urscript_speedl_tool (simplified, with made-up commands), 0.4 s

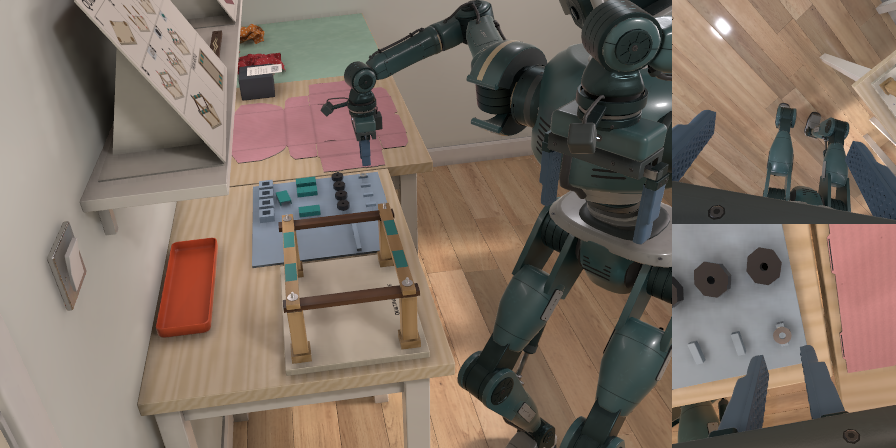R 9 778 1486, 0 100 0, -10 0 100, 28. L 266 442 667, 0 100 0, -65 0 76, 110. Base. Camera 840, -4 55 84, 100 8 0

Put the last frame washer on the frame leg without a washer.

right: speedl(in_tool([0.018, 0.001, 0.048, 0.00, 0.00, 0.00]), a=5)
right: rq_move(189)
left: speedl(in_tool([0.000, 0.000, 0.000, 0.00, 0.00, 0.00]), a=5)
left: rq_move(0)
set_base([0.000, 0.000, 0.000])
